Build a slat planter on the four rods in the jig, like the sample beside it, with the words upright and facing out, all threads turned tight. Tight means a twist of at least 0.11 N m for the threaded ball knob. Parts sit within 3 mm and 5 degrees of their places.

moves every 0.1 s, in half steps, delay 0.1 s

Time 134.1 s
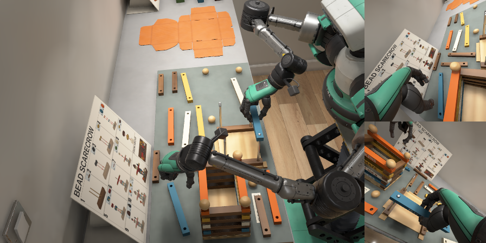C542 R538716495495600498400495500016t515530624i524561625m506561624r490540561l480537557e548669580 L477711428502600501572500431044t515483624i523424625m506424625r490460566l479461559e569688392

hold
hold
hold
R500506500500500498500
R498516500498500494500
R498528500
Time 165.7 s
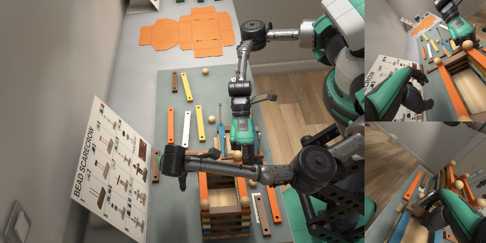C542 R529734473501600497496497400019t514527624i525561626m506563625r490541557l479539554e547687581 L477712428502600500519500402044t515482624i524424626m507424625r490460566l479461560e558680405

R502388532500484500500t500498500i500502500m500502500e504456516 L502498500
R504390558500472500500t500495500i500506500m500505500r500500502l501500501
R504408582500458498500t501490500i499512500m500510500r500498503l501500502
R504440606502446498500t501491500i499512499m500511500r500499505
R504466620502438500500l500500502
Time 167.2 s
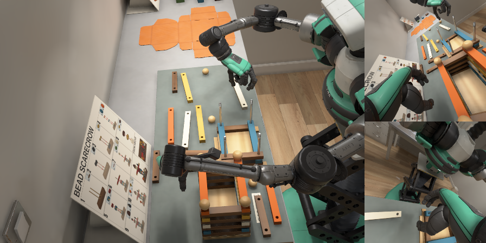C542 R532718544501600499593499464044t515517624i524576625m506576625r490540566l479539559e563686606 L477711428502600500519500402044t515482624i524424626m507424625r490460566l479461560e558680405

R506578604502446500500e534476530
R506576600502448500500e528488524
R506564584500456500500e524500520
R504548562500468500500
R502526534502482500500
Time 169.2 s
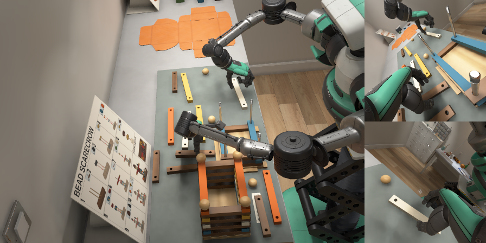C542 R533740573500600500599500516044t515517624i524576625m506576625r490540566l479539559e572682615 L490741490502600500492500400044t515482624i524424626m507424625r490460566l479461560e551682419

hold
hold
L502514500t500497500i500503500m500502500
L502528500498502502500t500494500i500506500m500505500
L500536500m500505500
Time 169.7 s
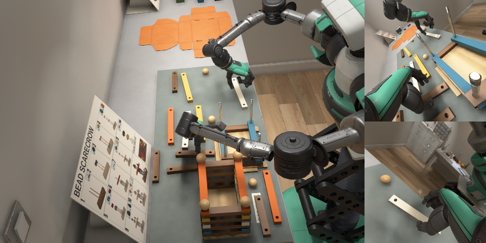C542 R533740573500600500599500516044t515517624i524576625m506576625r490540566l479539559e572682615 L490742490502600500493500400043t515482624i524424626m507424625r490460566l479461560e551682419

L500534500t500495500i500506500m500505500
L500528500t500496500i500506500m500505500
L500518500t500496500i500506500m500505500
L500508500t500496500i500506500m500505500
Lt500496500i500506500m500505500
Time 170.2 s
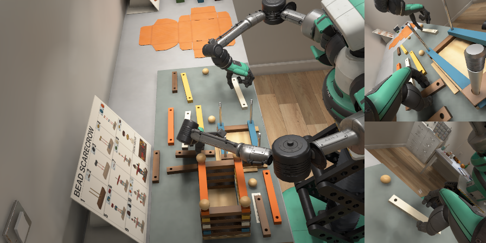C542 R533740573500600500599500516044t515517624i524576625m506576625r490540566l479539559e572682615 L490750490502600499492499400025t515474624i524435626m507433625r490460566l479461560e550686420

Lt500495500i500506500m500505500
Lt500500499i500501500m500505500
Lm500505500
Lt500493499i499505499m500502499
Lt502482496i498510497m499505497r500500498l500499498
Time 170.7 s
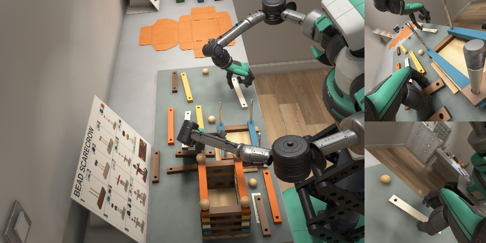C542 R533740573500600500599500516044t515517624i524576625m506576625r490540566l479539559e572682615 L490750490501600499492499400020t515473624i524438626m507439626r490460566l479461560e550686420

Lt503473492i498514495m499509495r500500497l500500497
L502500500t503472490i498515495m499511495l502503499
Ll502502500
Ll502502501
Li497515494l501502502
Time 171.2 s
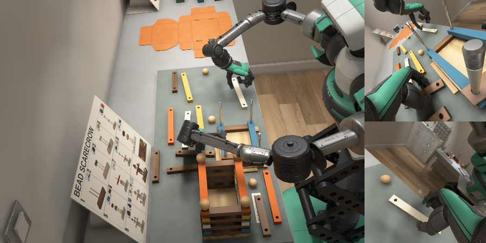C542 R533740573500600500599500516044t515517624i524576625m506576625r490540566l479539559e572682615 L490750490501600499492499400016t514470624i525440626m506439625r491460563l480463558e550686420

L500500500
Ll501501502
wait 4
L502468500
L506436504500498500500
L518406514e508446482
L536398524500496500500
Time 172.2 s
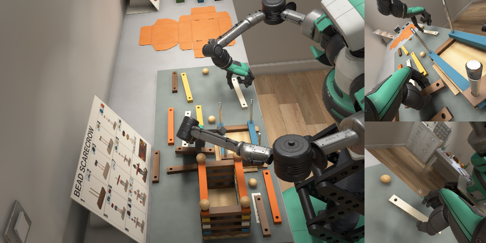C542 R533740573500600500599499516044t515517624i524576625m506576625r490540566l479539559e572682615 L490744490501600499492499400016t514471624i525440626m506439625r490460564l481465560e551684419

L546392530500494500500
L552396534500494498500
L554398536500494498500e514444488
L560404540500494498500e514446492
L572422548500492500500e516448492
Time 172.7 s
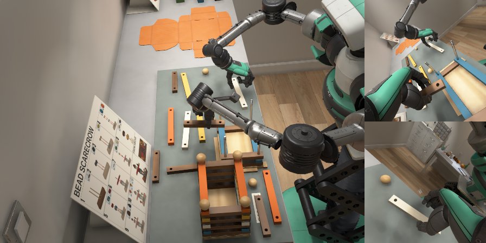C542 R533740573500600500599499516044t515517624i524576625m506576625r490540566l479539559e572682615 L501718498502600499497500400016t514471624i525440626m506439625r490460564l481465560e554670414

L586444556502492500500e514456494
L596472562502490498500e514462496
L594492562500490498500e508468506
L574512548500492498500e504476510
L546520532
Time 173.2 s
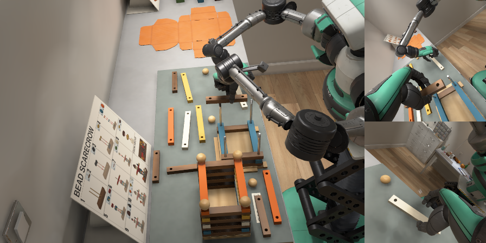C542 R533740573500600500599500516044t515517624i524576625m506576625r490540566l479539559e572682615 L522706512502600500505500400016t514471624i525440626m506439625r490460564l481465560e557658414

L522516514502498500500
L508508504
hold
hold
hold
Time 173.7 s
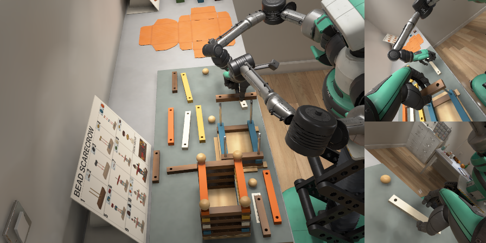C542 R533740573500600500599500516044t515517624i524576625m506576625r490540566l479539559e572682615 L528709517502600500507500400016t514471624i525440626m506439625r490460564l481465560e557657414

L498504500496498500500
L498508502494496500500
L500512502492496500500
L500512502
L500512500
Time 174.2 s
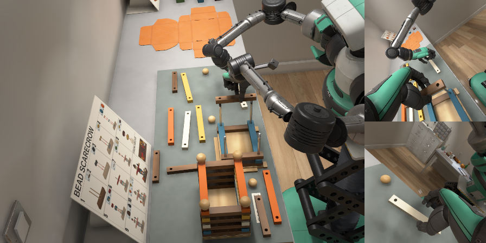C542 R533740573500600500599500516044t515517624i524576625m506576625r490540566l479539559e572682615 L528711517502600496509496400016t514471624i525440626m506439625r490460564l481465560e557656416

L502512500
L502512500
L500510500
L500510500
L502512500
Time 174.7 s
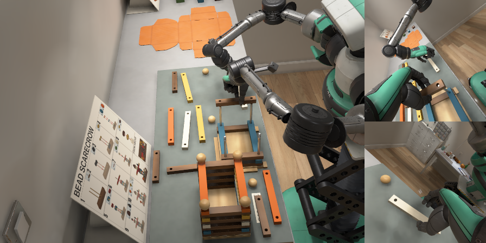C542 R533740573500600500599500516044t515517624i524576625m506576625r490540566l479539559e572682615 L528714517502600496509496400016t514471624i525440626m506439625r490460564l481465560e556657416

L500510500
L498506500
L498504500
L500504500
L502504500
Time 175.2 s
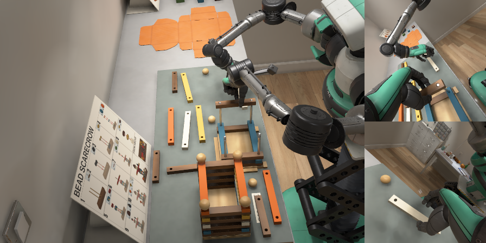C542 R533740573500600500599500516044t515517624i524576625m506576625r490540566l479539559e572682615 L528716517502600496509496400016t514471624i525440626m506439625r490460564l481465560e556658417

hold
hold
hold
L500506500504500500500
L500516498508500500500
L500530498e500514488
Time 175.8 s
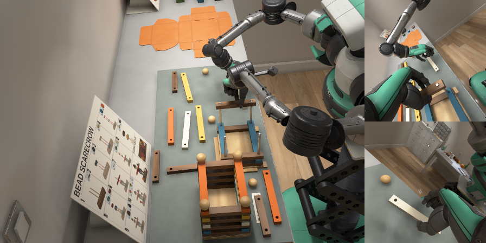C542 R533740573500600500599500516044t515517624i524576625m506576625r490540566l479539559e572682615 L528717517502600498509498400016t514471624i525440626m506439625r490460564l481465560e556658416

L500540498e496512498
L502550500e494514504
L502560500e492520504
L500562500
L500562500
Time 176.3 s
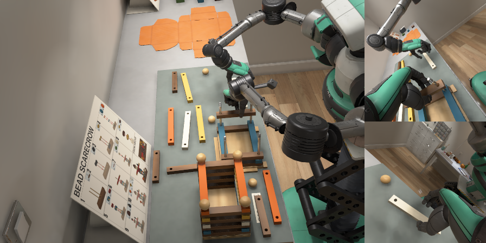C542 R533740573500600500599500516044t515517624i524576625m506576625r490540566l479539559e572683615 L528730517502600499509499400016t514471624i525440626m506439625r490460564l481465560e555663415

L500550500
L500532500
L500516500
hold
hold
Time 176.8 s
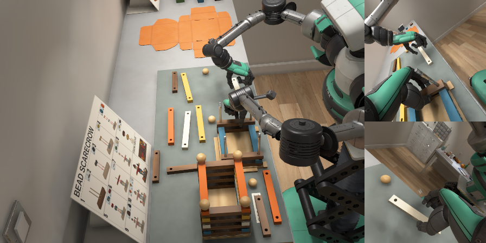C542 R533740573500600500599500516044t515517624i524576625m506576625r490540566l479539559e572683615 L528739517502600500509499400016t514471624i525440626m506439625r490460564l481465560e553668416

R500514500t500503500i500498500m500497500
R498528500500500502500t500505500i500495500m500495500
R500536500t500505500m500495500
R502534500t500505500i500496500m500495500
R502528500t500504500i500496500m500495500
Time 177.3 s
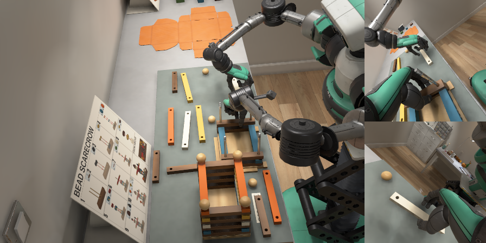C542 R533746573500600500599500516034t515522624i524571625m506571625r490540566l479539559e572685614 L528739517502600500509499400016t514471624i525440626m506439625r490460564l481465560e553667416

R500520500t500504500i500496500m500495500
R500510500t500504500i500496500m500495500
Rt500505500i500496500m500495500
Rt500505500i500496500m500495500
Rt500505500i500496500m500495500
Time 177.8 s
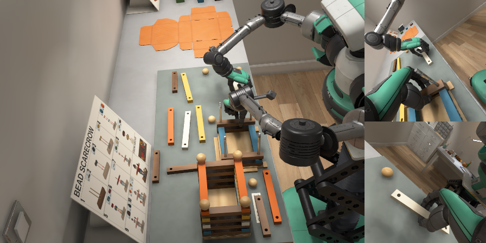C542 R533749573500600500599500516022t515528625i524566625m506564625r490540566l479539559e572686614 L528739517502600500509499400016t514471624i525440626m506439625r490460564l481465560e553667416

Rt500500499i500496500m500499500
Rt500499499i500496500
Rt500507498i499499499m500496498
Rt501518496i499495499m500492497r500501498l500501498
Rt502522494i499494498m499490496r500500497l502497499
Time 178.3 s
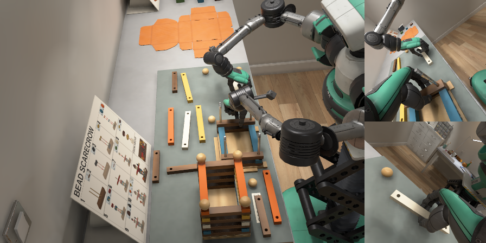C542 R533749573500600500599500516019t515528624i524563625m506562625r490540566l479539559e572686614 L528739517502600500509499400016t514471624i525440626m506439625r490460564l481465560e553667416

Ri499492498
Rt501518494i499491497m499489495
Rl501498502
hold
hold
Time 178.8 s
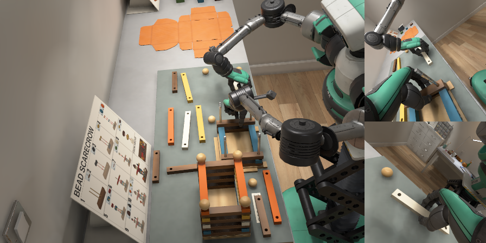C542 R533749573500600500599500516017t515530624i524562625m506562625r490540563l481535559e572686614 L528739517502600500509499400016t514471624i525440626m506439625r490460564l481465560e553667416

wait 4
R500498500 Lt502486496i498507498m500506498
R500492498 L500494500t500501500i500501500m500501500
R500468492 L500468498i500499500m500499500
R502438482 L496438494t500501500i500498500m500498500e510474492
R504412462500502500500e488458490 L488410486t500501500i500498500m500497500e514466482
R504398442e478432480 L480394476t500502500i500498500m500498500e520466480
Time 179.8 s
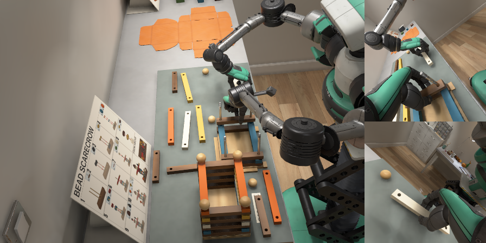C542 R533743571499600500599500516017t515530624i524562625m506562625r490540563l481534560e572684614 L528733516502600500509499400021t514473625i525438626m506437626r490460564l481465560e554665415

R504392430500504500500e472412468 L468394462500498500500t501507500i500490500m500492500r500500501l499499500e524476474
R504392430e476414464 L454404448t501511500i499486500m500488500r500500502l499498499e522482474
R504392430500504498500e476432462 L440430434500496498500t501508500l499497500e518496472
R504396428e474448458 L430454426500496500500l499498499e514508474
R506414416500504500500e470458452 L424482418500496500500l500498500e512516476
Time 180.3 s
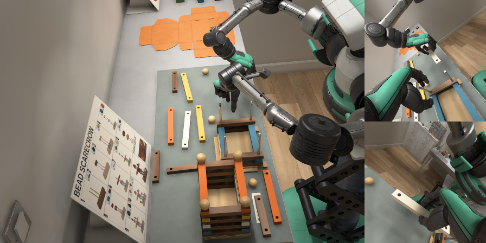C542 R534716555499600500599501513017t515530624i524562625m506562625r490540563l481534560e566665607 L518709506502600500510500401042t515482625i524425626m506425626r491460565l480463560e559659409

R506436400500504500500e462464438 L420494412500496500500l500499500e506516480
R506464386498504500500e456474428 L420500410500494500500t500499500l500499500
R506486376498506500500e456482422 L420502410500494500500t500499500
R508498374e456486412 L420502412498494500500
R508504372500506500500 L420504412498496500500
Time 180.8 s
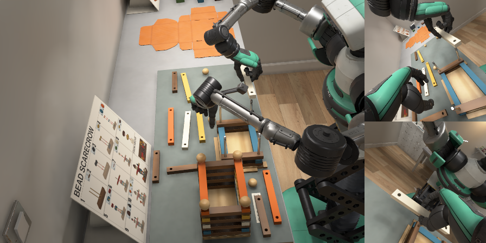C542 R536702529500600500600500509017t515530624i524562625m506562625r490540563l481534560e556657591 L498707483502600501515501401044t515483625i524423626m506423626r491460565l479461559e561664404

R508510372498506500500 L420508414500496500500
R508520380498506500500 L424516416500496500500
R506528406 L438520430500496500500
R504532440498502500500 L456518450498496502500
R502524472e496506480 L476510476
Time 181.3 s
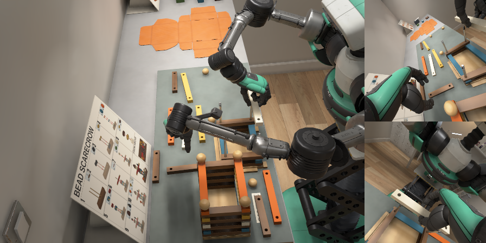C542 R538705499501600501600499505017t515530624i524562625m506562625r490540563l481534560e548658567 L480710462503600501518501402044t515482625i524423626m506423626r491460565l479461559e557669409

Re500500496
hold
L502500500500500500500
hold
hold
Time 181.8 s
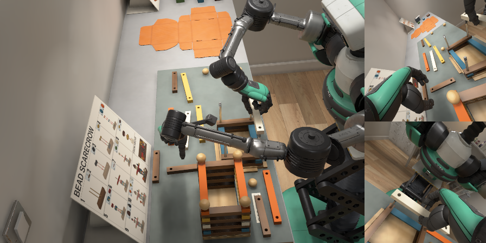C542 R538708495500600500600500505017t515530624i524562625m506562625r490540563l481534560e547659565 L477711459502600500519500402044t515482625i524423626m506423626r491460565l479461559e556670410

R500504500500500498500
R500508500500500494500
R498512500502500492500
R498512500
R500512500500500498500
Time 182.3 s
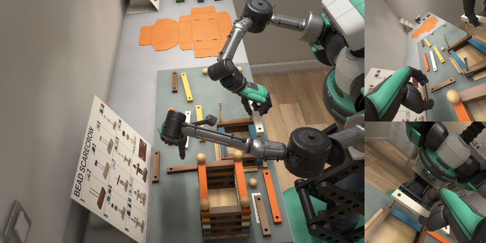C542 R538710495504600500600496505017t515530624i524562625m506562625r490540563l481534560e546661564 L477712458502600501519500402044t515482625i524423626m506423626r491460565l479461559e556670410

R502512500
R500512500
R500510500
R500510500
R500512500
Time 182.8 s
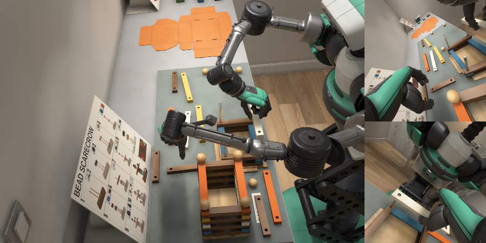C542 R538713495505600500600495505017t515530624i524562625m506562625r490540563l481534560e546663564 L477711458502600501519500402044t515482625i524423626m506423626r491460565l479461559e556670410

R500510502
R500506502
R500504502
R500504500
R500504500
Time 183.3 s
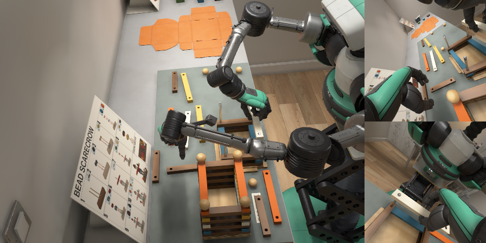C542 R538715495505600501600495505017t515530624i524562625m506562625r490540563l481534560e545664564 L477712458502600501519500402044t515482625i524423626m506423626r491460565l479461559e556670410

hold
hold
hold
R500506500500500504500e502492500
R502514500500500506500
R502524500500500506500
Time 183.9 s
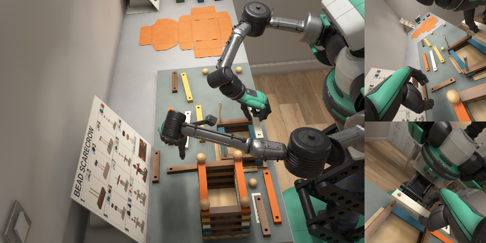C542 R538716495504600501600496505017t515530624i524562625m506562625r490540563l481534560e545664564 L477712458502600501519500402044t515482625i524423626m506423626r491460565l479461559e556670410

R502534500
R500542500
R500548500e496516498
R502552500
R500550500
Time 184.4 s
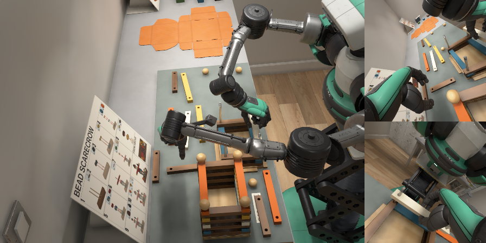C542 R538725495501600501600499505017t515530624i524562625m506562625r490540563l481534560e545667564 L476712458502600501519500402044t515482625i524423626m506423626r491460565l479461559e556670410

R500538500
R500526500
R500512500
hold
hold
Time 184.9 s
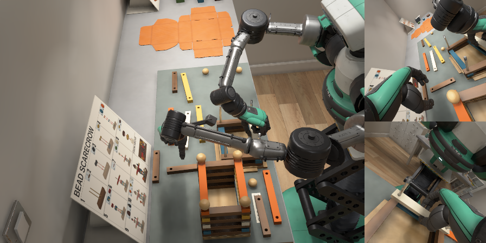C542 R538734495501600501600499505017t515530624i524562625m506562625r490540563l481534560e544671564 L477711458502600501519500402044t515482625i524423626m506423626r491460565l479461559e556670410

Rt501509498i499496499m500495498 L500498500t500494500i500507500m500506500
R500494500t500501500i500499500m500499500 L500496502
R500468502t500499500i500501500m500501500 Lm500506500
R496438506500506500500t500499500i500502500m500502500e508466512 L500496500t501493499i500505499m500504499
R478414530500526500500t500498500i500502500m500502500e516456542 L500496500t500499500i500501500m500501500
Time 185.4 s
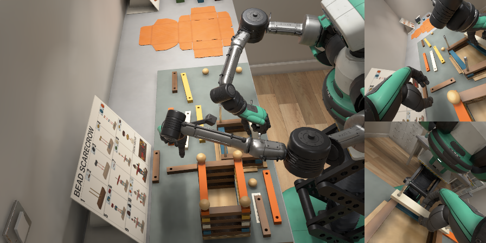C542 R538730495501600501600499504020t515528625i524564626m506563626r490540563l481534560e544670564 L476711459502600501519500402032t515477625i524430626m506430626r491460565l479461559e556670410

R460406556500550500500t500497500i500502500m500502500e524458572 L500494500
R450408572500562500500t500496500i500505500m500506500r500500501l500501500e530464586 Li500498500m500499500
R450420574500564500500r500500502e536472584 L500496502
R448450576500568500500t500498500l500501500e534486578 L502496500
R444478578500570500500l500501500e540498582
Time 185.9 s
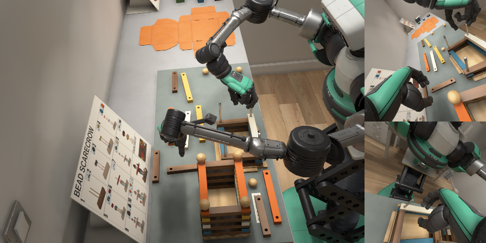C542 R526708512501600499589499454030t515525624i524569625m506570626r490540565l480535560e552660585 L476710459502600501519500402031t515476625i524430626m506430625r491460565l479461559e556670410

R442500582500572500500r500500501l500501500e540506576 L502496500
R442506582500572500500l500501500e542508570 L500498506500496500500e502490500
R442514582502572500500l500501500e542512564 L500520532500482500500
R442522580502572500500l500501500e542514558 L502540562500464500500
R444532580500572500500l500501500e542514552 L504560592500446500500
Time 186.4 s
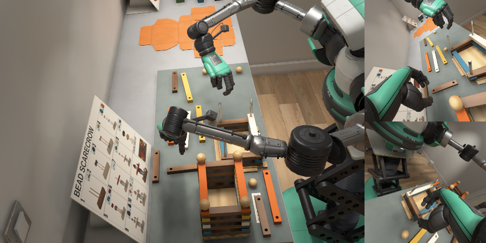C542 R512709531502600499549498413031t515524624i524570625m506570626r490540566l480536560e561661599 L476712463502600501527500404031t515476625i524430626m506430625r491460565l479461559e556668410

R442536580500572502500l500501500 L502558610500434500500
R442536582500572502500l500501500 L504556624500430502500
R444538582502572502500l500501500 L504554626500428502500e482448564
R446536580502570500500l500501500 L506554624500430502500e478438598
R446536578502568502500 L506554618500430502500
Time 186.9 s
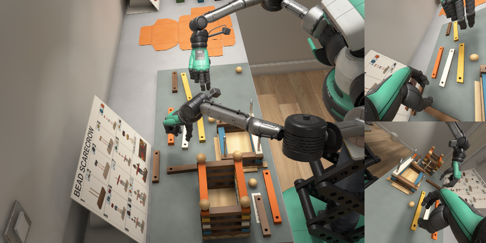C542 R497719551501600498487498401031t515524624i524570625m506570626r490540566l479538560e571666611 L477727491502600501575499434031t515476625i524430626m506430625r491460565l479461559e555663416

R444536578502570502500e524506520 L504556618500430502500e476482630
R442536578500572502500e520502514 L502554618500430502500e476528628
R442536578500572502500e512506510 L502544604502440502500e476556606
R442538580502572500500e506516508 L502534578502454504500e484558580
R440534578502572502500e500516504 L500514544500472504500e494536548
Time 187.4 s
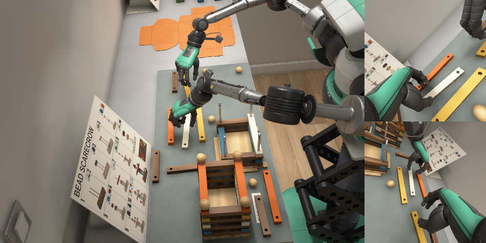C542 R483728572500600497432498427031t515524624i524570625m506570626r490540566l479538560e576668616 L477739518502600502599499484031t515476625i524430626m506430625r491460565l479461559e548662445

R442538578502572502500e490512496
R442538578502572502500e486514492 L500500502
R442534576502570500500e478514486
R452530562502560500500e474514484
R462520546502544502500
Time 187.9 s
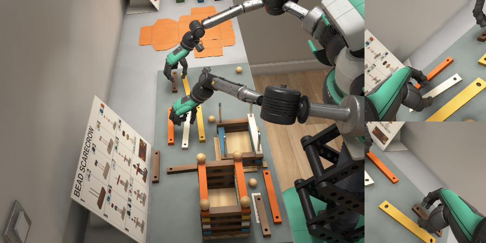C542 R468738592499600497402499481031t515524624i524570625m506570626r490540566l479538560e573672615 L477741522500600501600500493031t515476625i524430626m506430625r491460565l479461559e547667451

R480512524502524502500
R492504508502510500500
hold
R500498498
L500502500
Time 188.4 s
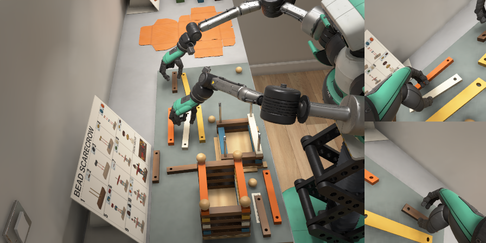C542 R464740596499600498400499497031t515524625i524570625m506570626r490540566l479538560e570673612 L477741522500600502600500492031t515476625i524430626m506430625r491460565l479461559e547667451

L502512500
L504526498
L504530498e494528496
L502526500e496528494
L500520500
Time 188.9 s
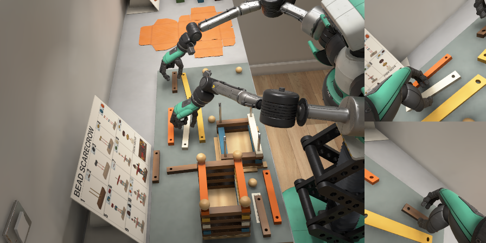C542 R464740596499600498400499496031t515524624i524570625m506570626r490540566l479538560e570673613 L478746522500600501600500492031t515476625i524430626m506430625r491460565l479461559e547670451

L500518500
L500516500
L500512500
L500506500
hold
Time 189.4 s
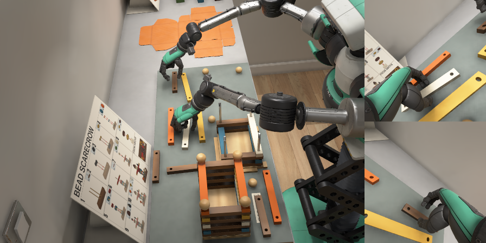C542 R464740596499600498400499496031t515524625i524570625m506570626r490540566l479538560e570673612 L478750522500600501600500492031t515476625i524430626m506430625r491460565l479461559e546674451

hold
L500500500t500496500i500503500m500502500
Lt500494500i500506500m500505500
L498500498t500494500i500506500
Lt500494500i500506500m500505500
Lt500495500i500506500m500505500
